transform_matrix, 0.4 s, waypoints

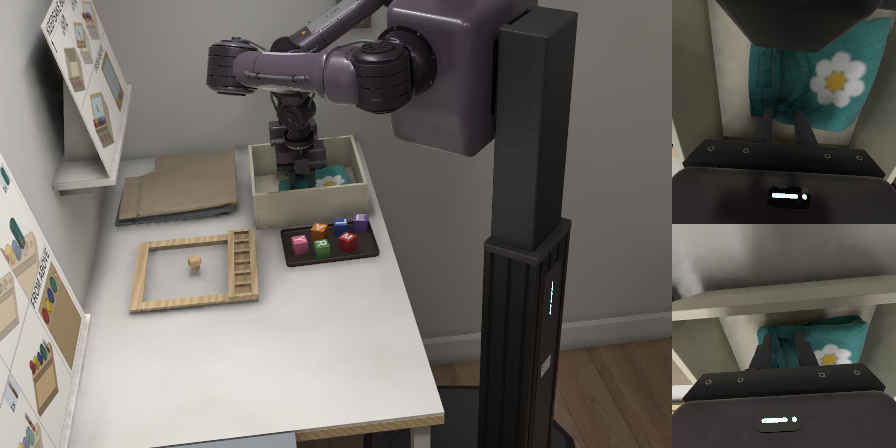R 526 -87 46, -6 7 -100, -74 -67 0, 32. L 448 -10 47, 6 -7 -100, -74 -67 0, 29. Base. Camera -719 1446 1096, 51 -69 -52, -82 -57 -5
right matrix: 0.665 -0.745 -0.058 0.526 -0.741 -0.667 0.071 -0.087 -0.092 -0.004 -0.996 0.046; gripper: 0.032
left matrix: 0.666 -0.744 0.060 0.448 -0.741 -0.668 -0.067 -0.010 0.090 0.000 -0.996 0.047; gripper: 0.029
base: 0.000 0.000 0.000

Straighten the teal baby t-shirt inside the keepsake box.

right matrix: 0.665 -0.745 -0.058 0.525 -0.742 -0.668 0.063 -0.087 -0.085 0.001 -0.996 0.033; gripper: 0.029
left matrix: 0.666 -0.744 0.060 0.448 -0.741 -0.668 -0.068 -0.010 0.091 0.001 -0.996 0.033
